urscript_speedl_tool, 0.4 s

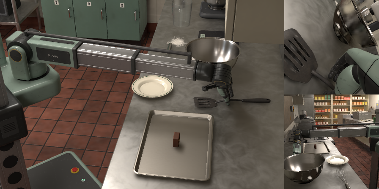R 342 1057 1551, 34 94 1, -1 -1 100, 28, tips 15 25 124, 20 67 125, 4 68 126, -12 69 122. Camera 1073, -1 55 84, 100 2 0

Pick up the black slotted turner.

speedl(in_tool([-0.007, -0.002, -0.020, 0.00, 0.00, 0.00]), a=5)
rq_move(201)
set_thumb([0.000, 0.011, 0.000])
set_index([0.000, -0.010, 0.001])
set_middle([0.000, -0.015, -0.001])
set_ring([0.000, -0.012, 0.000])
